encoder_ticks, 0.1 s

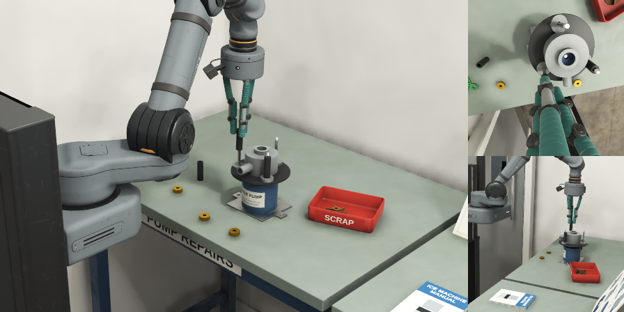R joints 31 -52 29 89 -20 74 -32, 558 58 199, -1 1 -100, 52 -85 -1, 14. Torso joints 820. Base. Camera -686 -1116 912, 66 63 -42, 70 -72 2
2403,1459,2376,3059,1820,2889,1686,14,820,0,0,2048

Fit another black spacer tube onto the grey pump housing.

2416,1444,2399,3087,1842,2825,1708,12,820,0,0,2048
